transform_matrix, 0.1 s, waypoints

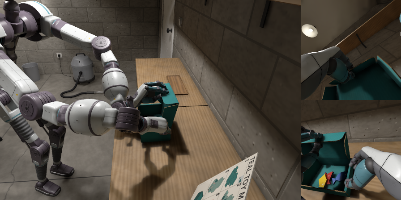R 938 -217 949, -23 58 -78, 96 29 -6, 49, tips 22 23 153, 30 94 155, 5 93 154. L 952 -67 1066, 92 40 -4, -3 -2 -100, 0, tips 22 -48 153, 30 -66 155, 6 -67 154. Base. Camera 1114 -966 1568, -22 83 -51, 97 26 1
right matrix: -0.188 0.956 -0.227 0.938 0.761 0.288 0.581 -0.217 0.621 -0.064 -0.782 0.949; gripper: 0.049; thumb: 0.022 0.023 0.153; index: 0.030 0.094 0.155; middle: 0.005 0.093 0.154
left matrix: 0.399 -0.033 0.916 0.952 -0.917 -0.019 0.399 -0.067 0.004 -0.999 -0.038 1.066; gripper: 0.000; thumb: 0.022 -0.048 0.153; index: 0.030 -0.066 0.155; middle: 0.006 -0.067 0.154
base: 0.000 0.000 0.000

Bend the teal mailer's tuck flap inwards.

right matrix: -0.195 0.957 -0.217 0.938 0.767 0.286 0.574 -0.217 0.611 -0.055 -0.790 0.939; gripper: 0.054; thumb: 0.014 0.017 0.153; middle: 0.005 0.092 0.154
left matrix: 0.399 -0.063 0.915 0.953 -0.917 -0.029 0.398 -0.067 0.002 -0.998 -0.070 1.063; thumb: 0.023 -0.057 0.150; index: 0.029 -0.058 0.152; middle: 0.006 -0.064 0.152
